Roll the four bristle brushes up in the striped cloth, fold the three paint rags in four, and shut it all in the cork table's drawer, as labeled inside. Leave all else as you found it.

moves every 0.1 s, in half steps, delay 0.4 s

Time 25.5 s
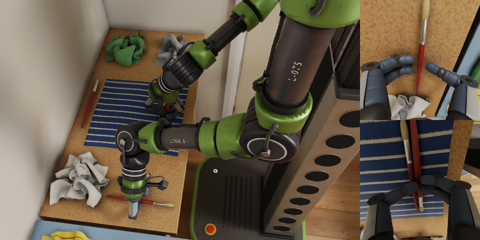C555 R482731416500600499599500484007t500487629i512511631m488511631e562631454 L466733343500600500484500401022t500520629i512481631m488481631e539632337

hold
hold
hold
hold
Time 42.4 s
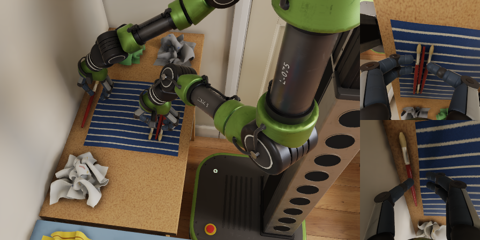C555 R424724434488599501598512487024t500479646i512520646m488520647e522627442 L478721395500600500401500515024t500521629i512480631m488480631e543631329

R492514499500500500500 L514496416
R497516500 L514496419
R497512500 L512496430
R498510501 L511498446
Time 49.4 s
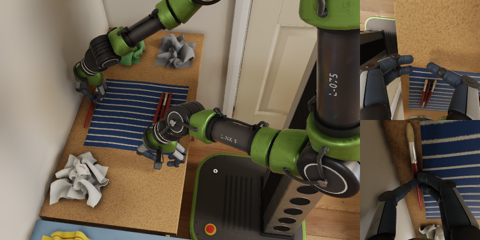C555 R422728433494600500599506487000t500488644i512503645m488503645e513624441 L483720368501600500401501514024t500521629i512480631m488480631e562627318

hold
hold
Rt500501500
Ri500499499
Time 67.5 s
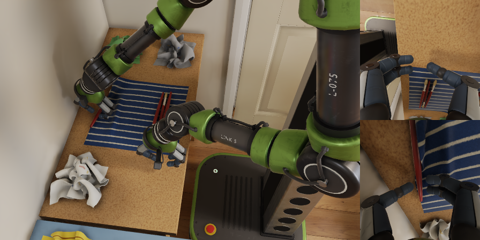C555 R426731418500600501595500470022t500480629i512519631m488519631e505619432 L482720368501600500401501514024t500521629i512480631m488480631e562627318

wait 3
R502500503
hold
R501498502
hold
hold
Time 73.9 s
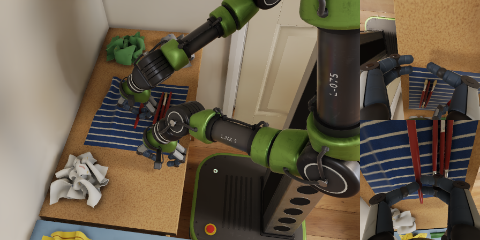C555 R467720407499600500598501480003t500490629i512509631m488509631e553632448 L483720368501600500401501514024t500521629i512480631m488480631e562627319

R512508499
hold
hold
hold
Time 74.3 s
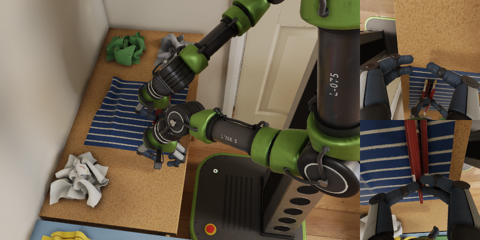C555 R477724405500600500598500482003t500490629i512509631m488509631e556632451 L483720368501600500401501514024t500521629i512480631m488480631e562627319

hold
hold
R500502500
R502504499
R502508499
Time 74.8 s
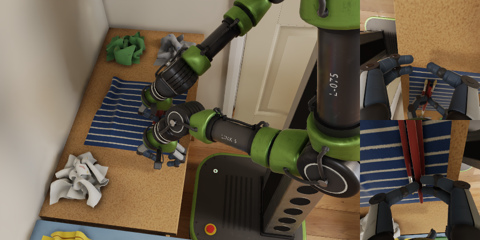C555 R478725405500600500598500482003t500490629i512509631m488509631e556632451 L483720368501600500401501514024t500521629i512480631m488480631e562627319

R503512500
R503514500
R503514500
R501512502
R500508500
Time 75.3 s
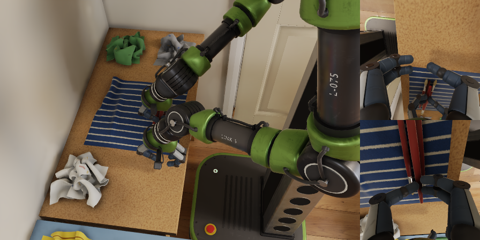C555 R478726405500600500598500482003t500490629i512509631m488509631e556632450 L483720368501600500401501514024t500521629i512480631m488480631e562627319

hold
hold
R503500500
hold
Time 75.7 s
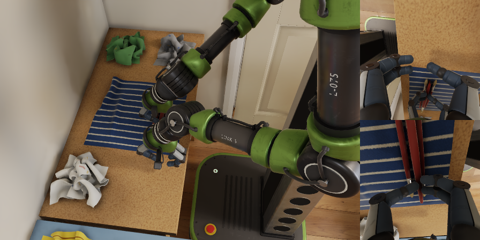C555 R478728405500600500598500482003t500490629i512509631m488509631e555632450 L483720368501600500401501514024t500521629i512480631m488480631e562627319

hold
Rt500502499i500498499m500498499
Rt500499500i500499500m500499500
Rt500498500i500502500m500502500
Rt500497500i500503500m500503500
Rt500492500i500509500m500509500
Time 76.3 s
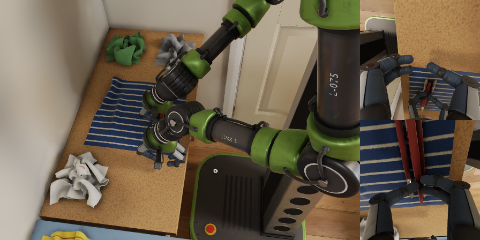C555 R478729405500600500598500482003t500490629i512509631m488509631e555632450 L483720368501600500401501514024t500521629i512480631m488480631e562627319

hold
R500500500
hold
hold
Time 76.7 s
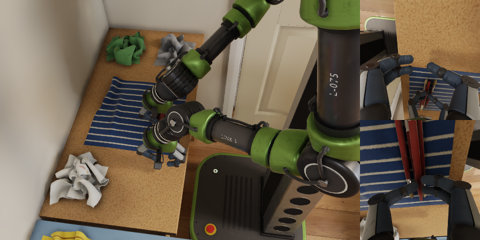C555 R479729405500600500598500482007t500487629i512511631m488511631e555632450 L483720368501600500401501514024t500521629i512480631m488480631e562627319

hold
hold
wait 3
R501486502
R503474505
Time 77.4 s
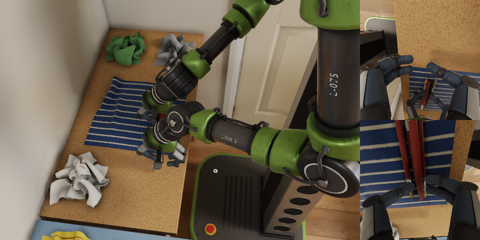C555 R478729405500600500598500482020t500481629i512518631m488518631e555632450 L483720368501600500401501514024t500521629i512480631m488480631e562627319

R509462516500498500500
R518460529
R527470545
R533482557500498500500
R536492565
R537498567500496500500
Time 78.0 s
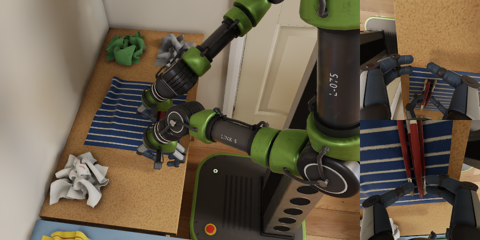C555 R479726406500600500598500483020t500481629i512518631m488518631e556632451 L482720368501600500401501514024t500521629i512480631m488480631e562627319

R539500568
R539500568
R540500567501498502500
R539500566501498502500
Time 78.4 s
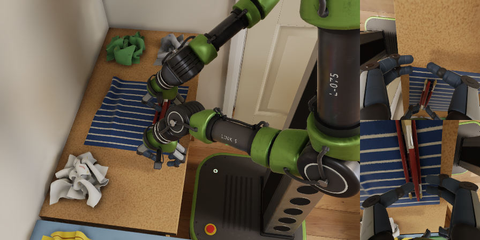C555 R484722415500600500599500484020t500481629i512518631m488518631e567630458 L483720368501600500401501514024t500521629i512480631m488480631e562627319

R533500557
R525500546500498500500
R515498528
hold
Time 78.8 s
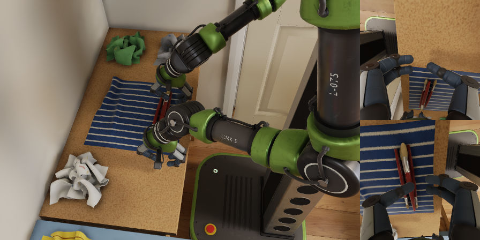C555 R490722426500600500599500485020t500481629i512518631m488518631e577628460 L483720368501600500401501514024t500521629i512480631m488480631e562627319

hold
hold
R500500500
hold
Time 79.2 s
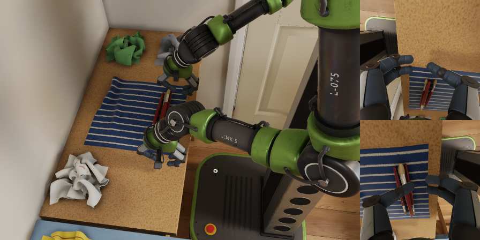C555 R494722433500600500599500486020t500481629i512518631m488518631e582626459 L483720368501600500401500514024t500521629i512480631m488480631e562627319

hold
hold
R499500498
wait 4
Rt500493507i500507506m500507506
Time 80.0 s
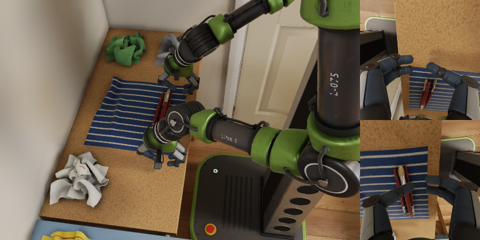C555 R494722433500600500599500487020t500481629i512518631m488518631e582626459 L483720368501600500401500514024t500521629i512480631m488480631e562627319

Rt500475516i500524515m500524515
Rt500456517i500543517m500543517
Rt500455509i500548509m500548509
Rt500470502
Rt500483498m500517498
hold
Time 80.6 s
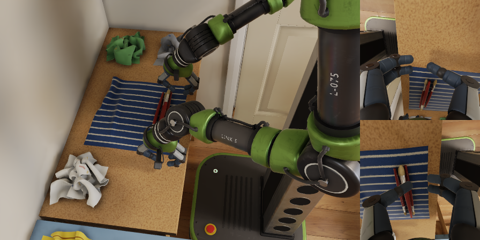C555 R494722433500600500599500487035t500473637i512525638m488525638e582626459 L483720368501600500401500514024t500521629i512480631m488480631e562627319

Ri500502499
Lt500500501
Lt500507507i500494506m500494506
Lt500524516i500477515m500478515
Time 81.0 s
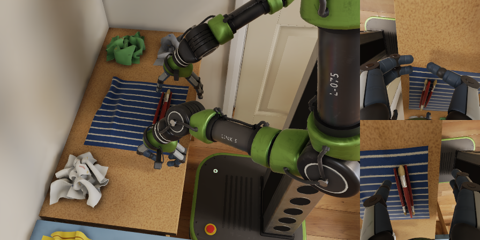C555 R494722433500600500599500487126t500429647i512572647m488572647e582626459 L483720368501600500401500514024t500521629i512480631m488480631e562627319

Lt500542516i500458516m500459516
Lt500543510i500454509m500454509
hold
Lt500516498i500484498m500483498
Li500494499
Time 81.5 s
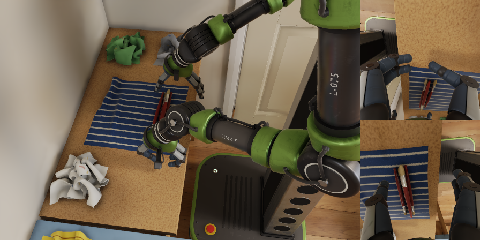C555 R494722433500600500599500486126t500425646i512574646m488574647e582626459 L483720368501600500401500514039t500529637i512473638m488473638e562627319

hold
Rt500504500i500495500m500496500 Lt500497500i500504500m500504500
Rt500512500i500487500m500488500 L502500506t500489500i500512500m500512500
R500502500i500488500 L504500512t500489500i500512500
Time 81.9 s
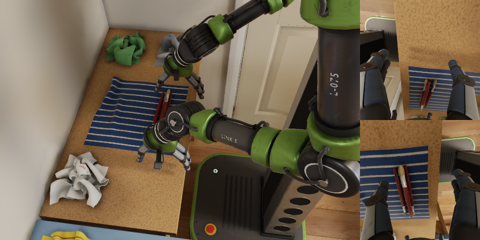C555 R494722433500600500599500486126t500425646i512574646m488574647e582626459 L483720368501600500401500514126t500572647i512428647m488428647e562627319

Rt500510499i500489500m500490499 L505502521t500490499i500511499m500510499
Rt500510499i500488500m500490499 L507502527t500490499i500511499m500510499
Rt500511500i500488500m500489500 L508504531t500489500i500511500m500511500
R502502499t500512500i500488500m500488500 L509504533t500488500i500512500m500512500
